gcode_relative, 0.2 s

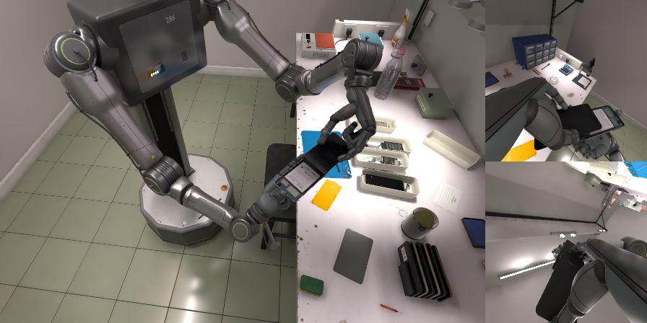R 747 -51 1099, 25 11 96, 6 99 -13, 114, tips 18 -25 140, 25 138 140, 5 138 142, -14 137 138, -33 127 119. L 762 54 1136, -21 -69 -69, -97 9 21, 32, tips 18 -22 148, 18 -90 149, 8 -54 75, -12 -51 67, -26 -50 60. Camera 912 -456 1658, -44 47 -77, 74 67 -1

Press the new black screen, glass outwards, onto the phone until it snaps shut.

T2 G91 G1 X0.3 Y-3.0 Z0.5 A0.0 B0.0 C0.0 S17.0
